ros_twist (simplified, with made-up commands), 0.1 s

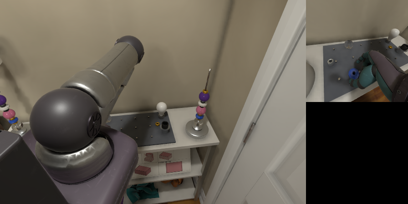R 366 211 52, 11 41 -91, 97 -26 0, 38, tips 15 10 124, 15 83 125, 6 43 74, -10 40 66, -22 39 60. Base. Camera -117 -219 765, 74 23 -64, 30 -95 0

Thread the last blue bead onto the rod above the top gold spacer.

twist: {linear: {x: -0.006, y: 0.004, z: -0.087}, angular: {x: 0.00, y: 0.00, z: 0.00}}
gripper: {position: 0.034}
thumb: {thumb_x: 0.000, thumb_y: 0.039, thumb_z: 0.000}
index: {index_x: -0.001, index_y: -0.036, index_z: 0.001}
middle: {middle_x: 0.000, middle_y: 0.000, middle_z: 0.000}
ring: {ring_x: 0.000, ring_y: 0.000, ring_z: 0.000}
little: {little_x: 0.000, little_y: 0.000, little_z: 0.000}
cmd_vel: {linear: {x: 0.000, y: 0.000}, angular: {z: 0.00}}
